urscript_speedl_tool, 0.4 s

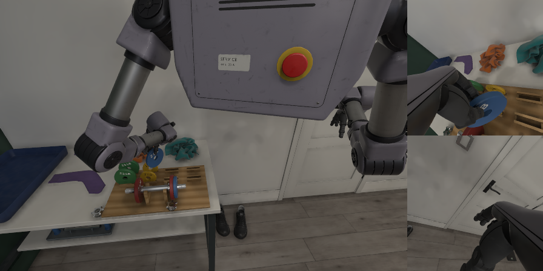R 615 443 785, 0 100 0, 31 0 95, 96, tips 15 -12 123, 26 105 124, 5 106 125, -16 106 122, -40 102 103. L -261 545 779, 2 100 -2, 77 -3 -64, 9, tips 15 -34 124, 21 -58 126, 5 -58 126, -12 -57 121, -29 -53 110. Base. Camera 1590, -1 51 86, 100 2 0

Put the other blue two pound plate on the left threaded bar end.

speedl(in_tool([0.000, 0.000, 0.000, 0.00, 0.00, 0.00]), a=5) # right
rq_move(0) # right
set_thumb([0.000, 0.000, 0.000]) # right
set_index([0.000, 0.000, 0.000]) # right
set_middle([0.000, 0.000, 0.000]) # right
set_ring([0.000, 0.000, 0.000]) # right
set_little([0.000, 0.000, 0.000]) # right
speedl(in_tool([-0.222, -0.068, -0.002, 0.00, 0.02, -0.56]), a=5) # left
rq_move(255) # left
set_thumb([0.000, 0.000, 0.000]) # left
set_index([0.000, 0.000, 0.000]) # left
set_middle([0.000, 0.000, 0.000]) # left
set_ring([0.000, 0.000, 0.000]) # left
set_little([0.000, 0.000, 0.000]) # left
set_base([0.000, 0.000, 0.000])
